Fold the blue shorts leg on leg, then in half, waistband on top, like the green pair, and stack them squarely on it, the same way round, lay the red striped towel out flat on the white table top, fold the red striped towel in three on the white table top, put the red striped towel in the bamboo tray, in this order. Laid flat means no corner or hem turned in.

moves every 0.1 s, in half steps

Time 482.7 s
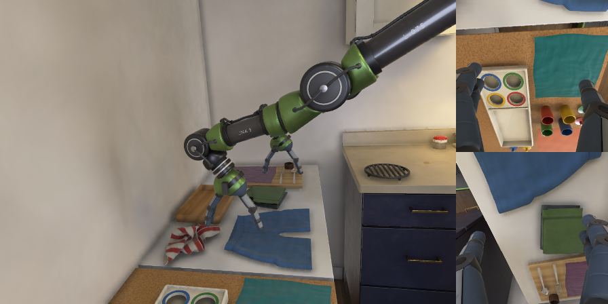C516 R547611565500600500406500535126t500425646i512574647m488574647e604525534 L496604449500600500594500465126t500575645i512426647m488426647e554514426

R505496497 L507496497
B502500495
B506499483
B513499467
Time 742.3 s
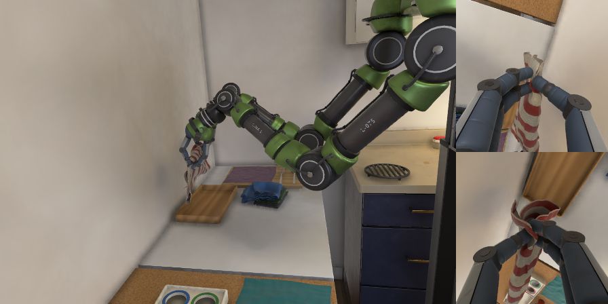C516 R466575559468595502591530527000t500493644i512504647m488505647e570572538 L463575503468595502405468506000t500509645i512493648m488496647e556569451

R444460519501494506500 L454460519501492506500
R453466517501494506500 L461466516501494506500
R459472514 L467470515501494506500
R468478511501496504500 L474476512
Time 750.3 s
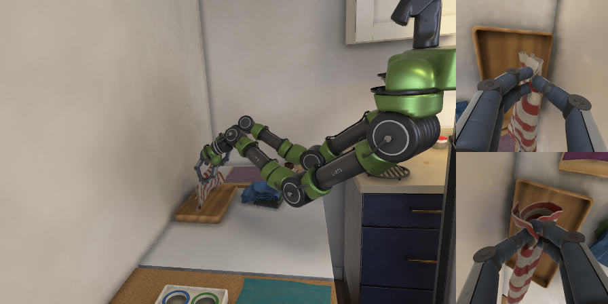C516 R477614617460591511591539510000t500493644i512504647m488505647e584603570 L463614564460591510412458523000t500509645i512493648m488496647e552601490

R454506509503498509500 L454506509503500509500
R454506509503500509500 L454506509503500509500
R454506509503500509500 L454506509503500509500
R454508509503500509500 L454506509503500509500
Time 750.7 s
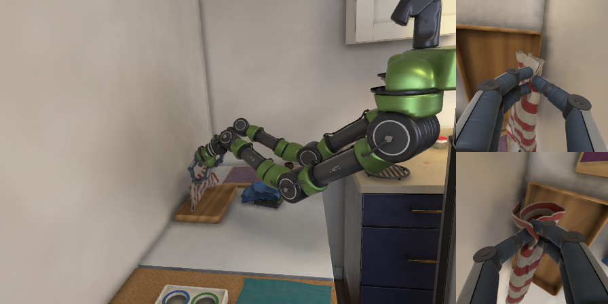C516 R469616619456589512590543510000t500493644i512504647m488505647e581599570 L456615566456589511414454522000t500509645i512493648m488496647e549597491

R454508509503500509500 L454510509503500509500
R456508509502500511500 L456510509503500509500
R456510509502500511500 L456512509503500509500
R458512509503500509500 L458514509503500509500
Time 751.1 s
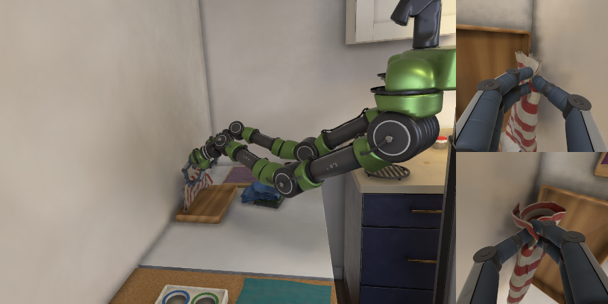C516 R462617621452587512588547511000t500493644i512504647m488505647e578594572 L449617568452587512416451522000t500509645i512493648m488496647e546593492

R458516509503500507500 L458516507503500509500
R460522508503500507500 L460522508
R465528506 L463528506
R475534502 L475534502502502502500
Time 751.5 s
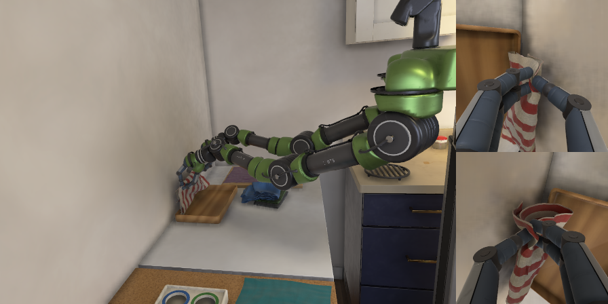C516 R455621623449585513586550512000t500493644i512504647m488505647e574587573 L442621570450585513417448521000t500509645i512493648m488496647e543587494

R488538500 L488540500
R503540496 L503542496
R511542494500500498500 L511542494500500498500
R522540491499500496500 L520542491499500496500
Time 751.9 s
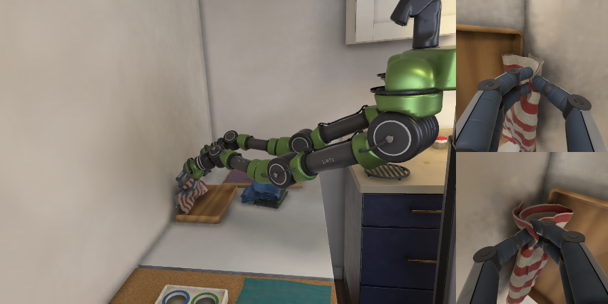C516 R454627623449585513586550512000t500493644i512504647m488505647e573585573 L441627570449585513418448522000t500509645i512493648m488496647e542585494

R528540490497500493500 L526540490499500494500
R532538489497500491500 L532536489497500491500
R534534489497500491500 L534534487497500491500
R536534488498500489500 L536534488498500489500
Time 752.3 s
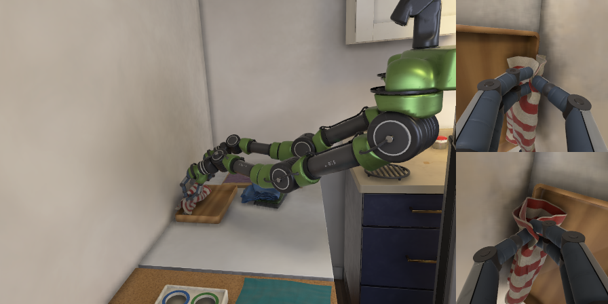C516 R459634622453587512588546511000t500493644i512504647m488505647e575590572 L446634569453588512415452522000t500509645i512493648m488496647e544589493

R536532488498500489500 L537532486498500489500
R539532486498500489500 L537532486498500489500
R539530486498500489500 L537530486498500489500
R539528486498500489500 L537530486498500489500m500524486
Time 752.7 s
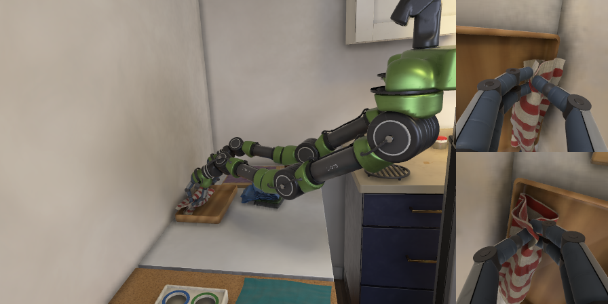C516 R465640621458590511591541510000t500493644i512504647m488505647e578595571 L451639567458590511413457523000t500509645i512493648m488496647e546594491

R538528488498500489500 L538528488498500489500
R538526488498500489500 L539528486498500489500
R540526488498500488500 L541526486498500489500
R541524486498500488500 L541524486498500488500
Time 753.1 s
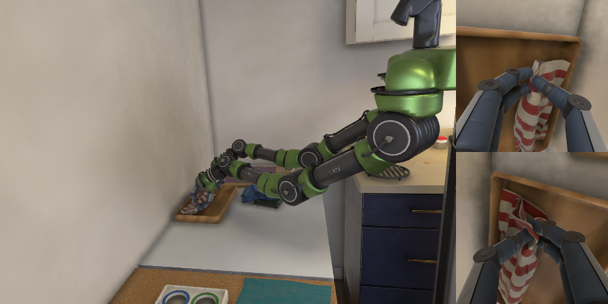C516 R471644619463593510593536510000t500493644i512504647m488505647e581600570 L457644566463593510410462523000t500509645i512493648m488496647e549599490

R543522487498500488500 L541522486496500487500
R541518486498500489500 L540520488496500487500
R538514490498500489500 L536516488
R534512489497500491500 L534512489499500492500
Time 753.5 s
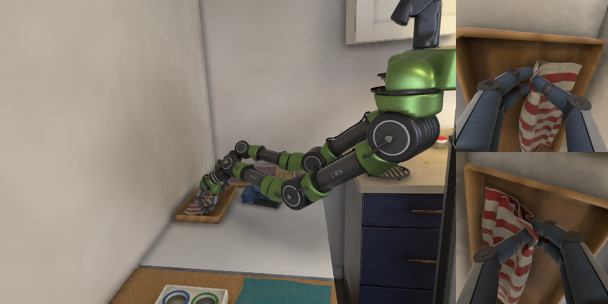C516 R476647617468594508595531509000t500493644i512504647m488505647e584605568 L463647564469595508408468524000t500509645i512493648m488496647e551602488

R528508492 L528508490499500494500
R524506492499500496500 L524504492
R517502493499500496500 L517502493499500496500
hold
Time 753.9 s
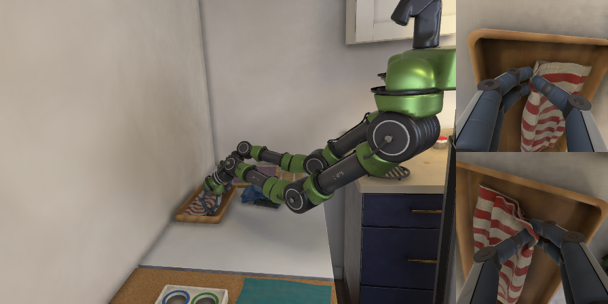C516 R480649616471596507596528509000t500493644i512504647m488505647e586607568 L467648563471596508408470524000t500509645i512493648m488496647e553605487

hold
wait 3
R503498496t500524485i500480488m500478487 L503498496t500474484i500523487m500520488
R505498497t500509494i500494495m500493494 L505500497t500489494i500509494m500505495
R507500497t500492500i500510499m500509498 Lt500506499i500493498m500490499
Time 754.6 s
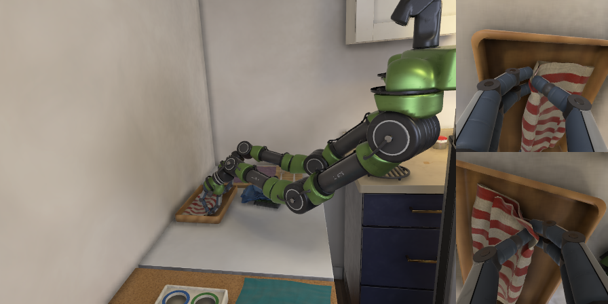C516 R481649616472596507596527509000t500493644i512505647m488505647e586607567 L467649563472596507407471524000t500508644i512492648m488495646e553605487

R507500497t500487502i500514500m500514500 L507500497t500512501i500489499m500486500
R507500497t500485503i500515501m500515501 L507498495t500514502i500487500m500486501
R507498495t500491502i500509501m500510501 L509498495t500509502i500491501m500491501
R509496495t500497500i500503500m500503500 Lt500503500i500497500m500497500
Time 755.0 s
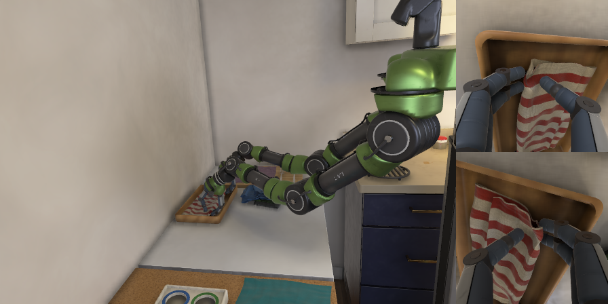C516 R482649616472596507596527509023t500479646i512519647m488519647e587608567 L468649563472596507407471524022t500520645i512481646m488481646e554606487

L507498497
R507496497t500501500 L507498495t500499500
R505496497 L509498495
R507496497 L509498495
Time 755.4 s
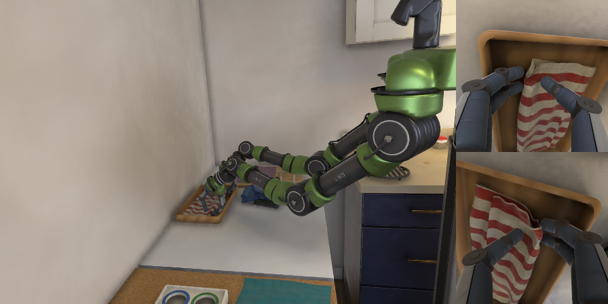C516 R482649616472596507596527509023t500479645i512519646m488519647e588609567 L469649563472596507407471524023t500520645i512481646m488481646e555607486

R507496495 L509498495
R509496495 L511498496m500500501
R511496494 L511496494
R511494494 L513496494
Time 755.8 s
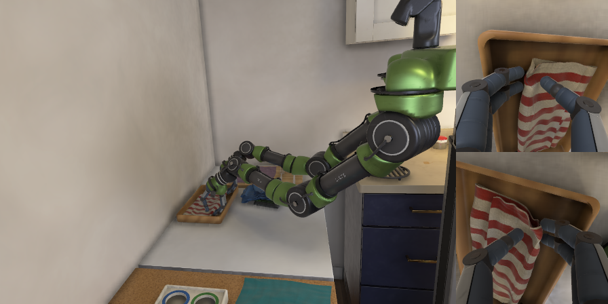C516 R483649616472596507596527509022t500480646i512519646m488519647e589610567 L470649562472596507407471524022t500520645i512481646m488481647e555608486

R511494494 L511494494
R511490496 L511490496
R509486495 L509486495
R509480497 L507480497
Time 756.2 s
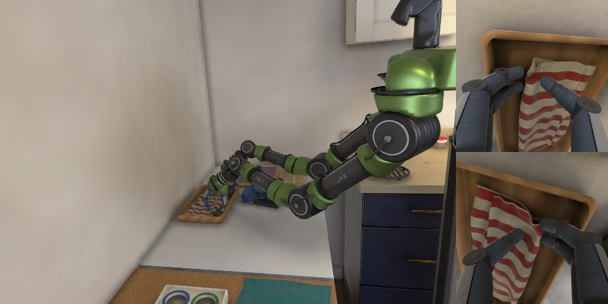C516 R485648615472596507596527509022t500480646i512519646m488519647e590611566 L472648562472596507407471524022t500520645i512481646m488481647e556609485

R507476497 L505476497
R505468497 L503470496
R503464496 L503464496
R498458498 L500460498
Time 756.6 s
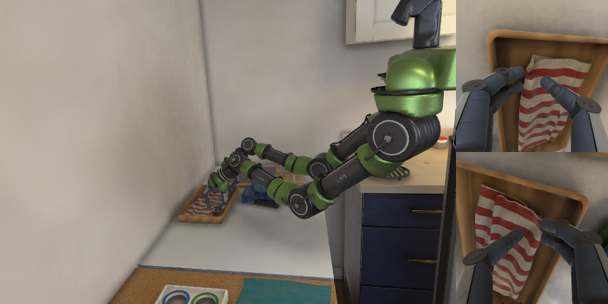C516 R486644615472596507596527509022t500480646i512519646m488519647e590611566 L472644562472596507407471524022t500520645i512481646m488481647e557609485

R496456497 L498456498
R494454499 L494456499
R492454501 L490456500
R490460500 L490458500
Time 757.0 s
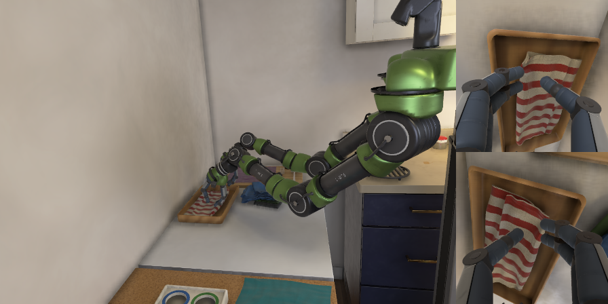C516 R485638615472596507596527509022t500480646i512519646m488519647e588609567 L472638562472596507407471524022t500520645i512481646m488481647e555607486

R492466499 L490466500
R494476499 L494476499
hold
hold
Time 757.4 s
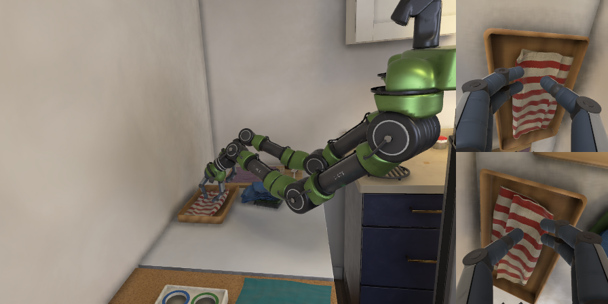C516 R483633616472596507596527509022t500480646i512519646m488519647e587607568 L470633562472596507407471524022t500520645i512481646m488481647e554605487

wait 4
R500498498
hold
hold
hold
R500498498500502500500 L503494496t500508500i500492500m500492499
R500498498498504498500 L501490494t500517500i500483500m500483499
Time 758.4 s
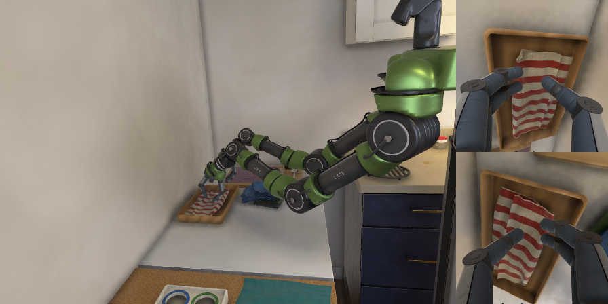C516 R483633616472596507596527509022t500480646i512519646m488519647e586607568 L470633562472596507407471524025t500522646i512480646m488480647e554605487

R500498498499506496500 L501484494t500523500i500477500m500477500
R500498498497508493500 L501480492t500517500i500483500
R500502498495510491500 L501474492502498502500m500490500
R500504498493512491500 L502468490
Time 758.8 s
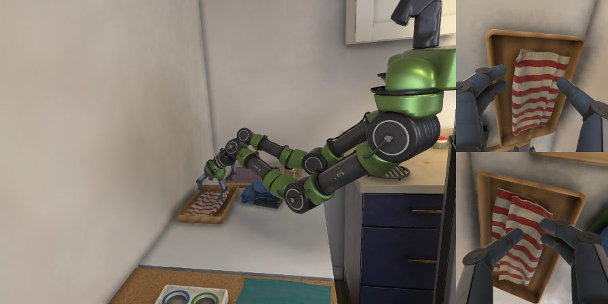C516 R483634616475597507597525505022t500480646i512519646m488519647e585606568 L470631562472596507407471524068t500543646i512459646m488458647e554605487

R498506498494512489500 L500464488
R498508498494512489500 L500460486
R498510498494512489500 L499454484
R498512498494512489500 L497452481
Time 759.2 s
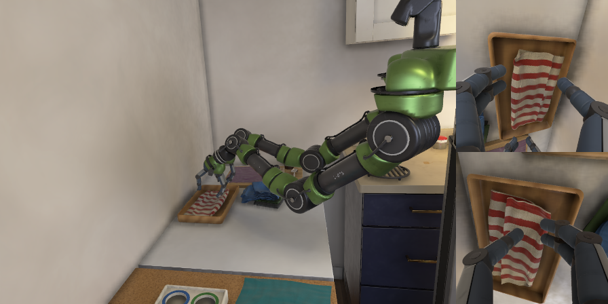C516 R483635616482598504598518497022t500480646i512519646m488519647e583603569 L470624560471595508407470523070t500544646i512458646m488457647e554605487

R498514498494514489500 L498450477500498502500
R498516498493512491500 L496450475
R498520498495510493500 L496450475502498502500
R498524498 L494452473502498500500
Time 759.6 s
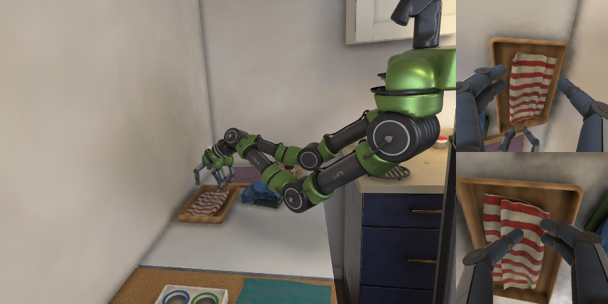C516 R482639616487599502599513490022t500480646i512519646m488519647e581600569 L469617557470595508408469522070t500544646i512458646m488457647e553604487

R498524498 L494452473504496501500
R498522500500502498500 L493454470
R498518498 L493454468504496501500
R498518498 L491454466
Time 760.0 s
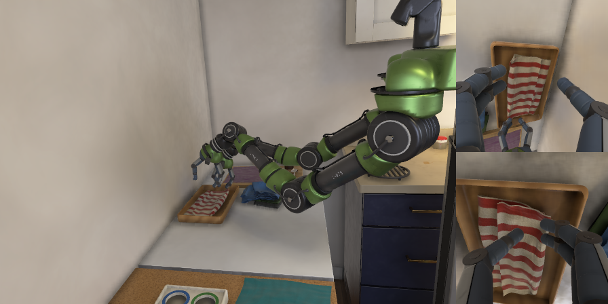C516 R482642616488599501599512489022t500480646i512519646m488519647e580599569 L468611553470595509407469520070t500544646i512458646m488457647e551604486

R500516498 L490456462504496501500
R500516498 L488456460
R500516498 L488456460504496501500
R498518498 L489458458
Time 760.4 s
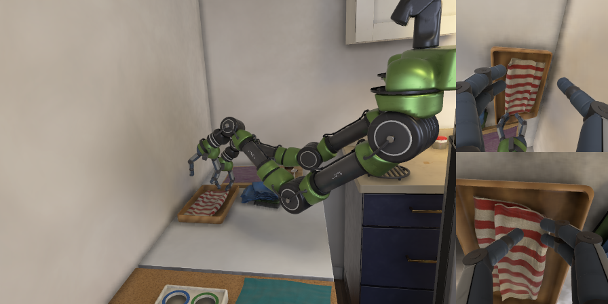C516 R482645616488599501599512489022t500480646i512519646m488519647e580599569 L466603547469595510407468518070t500544646i512458646m488457647e549603485

R498518500 L487458457502496500500
R498516500 L487460455502496500500
R498516500 L487462455504496501500
R496514499 L487466453
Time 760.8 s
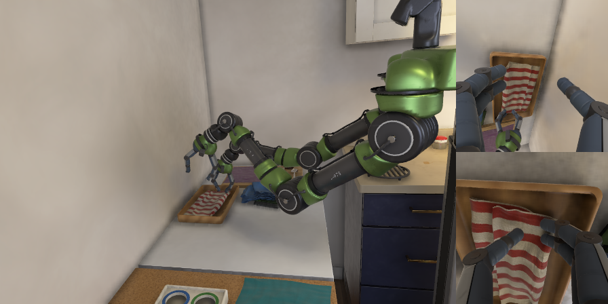C516 R481648617488599501599512489022t500480646i512519646m488519647e580599569 L464597540469594511407467515070t500544646i512458646m488457647e547603483

R498512498 L485468453504496501500
R498512498 L485468455
R500510498 L485470455504496501500
R500510498 L485472455502496502500
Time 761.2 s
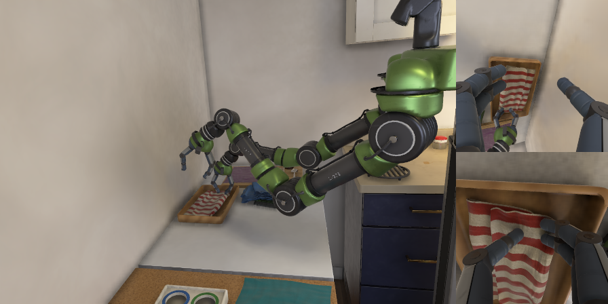C516 R480651617488599502599512489022t500480646i512519646m488519647e579598569 L461593534468594512407467513070t500544646i512458646m488457647e544603481

L487474453504496503500
R502504498 L486476451502496502500
L486478451502496500500
L484480451502496500500
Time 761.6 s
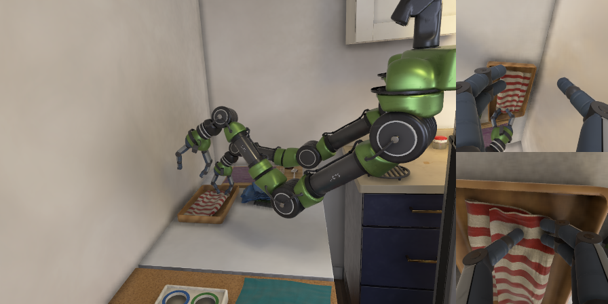C516 R480651617488599502599512489022t500480646i512519646m488519646e579598569 L459590528467594512407466511070t500544646i512458646m488457647e542603478

R502498498 L484480451502496502500
R502492498i500500501 L484482451502496502500
R502482498 L485484453502496502500
R502474498 L485484455502496500500
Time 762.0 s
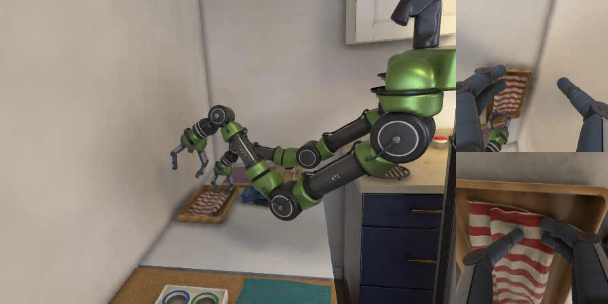C516 R480650617488599502599512489022t500480646i512519647m488519646e579598569 L456587520466593513407465509070t500544646i512458646m488457647e540603475

R500462498 L488486460502496500500
R500456498 L490488462502496500500
R498448498 L491490468
R496446499 L492492472502498502500
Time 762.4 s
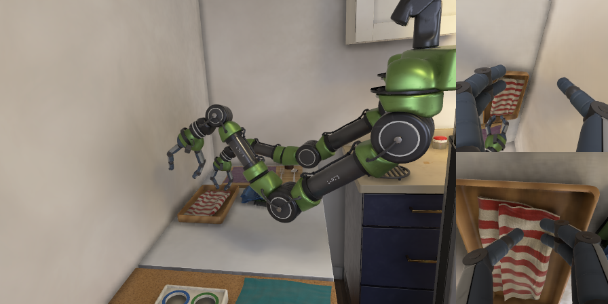C516 R480644617488599502599512489022t500480646i512519647m488519646e579597570 L454585514466593513407465507070t500544646i512458646m488457647e538603473

R492448501 L494494477
R490452500 L495496481
R492466501
R496480499
